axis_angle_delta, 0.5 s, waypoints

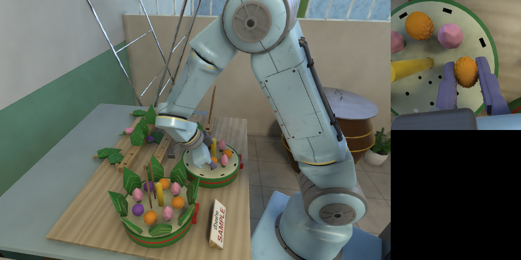R 373 -9 85, -44 -38 -81, -67 74 1, 23. Base. Camera 121 448 547, 47 -68 -56, -82 -57 1

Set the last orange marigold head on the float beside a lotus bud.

position: 0.0 0.0 -1.3; rotation: 0.68 -0.72 0.13 0.6; gripper: 1.7
base: 0.0 0.0 0.0
